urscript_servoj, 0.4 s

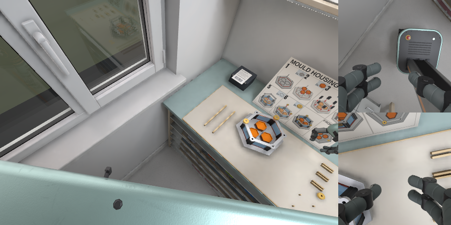R joints 27 43 47 38 -82 110, 470 -620 134, 1 0 -100, -74 -67 0, 37, tips 0 -28 145, 12 27 146, -12 27 147. L joints -55 1 136 1 -81 91, 131 239 107, 0 0 -100, 0 -100 0, 38, tips 0 28 146, 12 -27 147, -12 -27 147. Torso joints 930. Base. Camera 119 7 826, 51 8 -86, 15 -99 0
servoj([0.4677, 0.7452, 0.8120, 0.6564, -1.4394, 1.9149]) # right
rq_move(180) # right
set_thumb([0.000, -0.028, 0.145]) # right
set_index([0.012, 0.027, 0.146]) # right
set_middle([-0.012, 0.027, 0.147]) # right
servoj([-0.9623, 0.0207, 2.3708, 0.0099, -1.4088, 1.5869]) # left
rq_move(177) # left
set_thumb([0.000, 0.028, 0.146]) # left
set_index([0.012, -0.027, 0.147]) # left
set_middle([-0.012, -0.027, 0.147]) # left
set_torso([0.930])
set_base([0.000, 0.000, 0.0000])

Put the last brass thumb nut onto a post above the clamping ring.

rq_move(179) # right
set_middle([-0.012, 0.027, 0.146]) # right
servoj([-0.9644, 0.0185, 2.3715, 0.0085, -1.4066, 1.5852]) # left
set_base([0.001, 0.000, -0.0182])
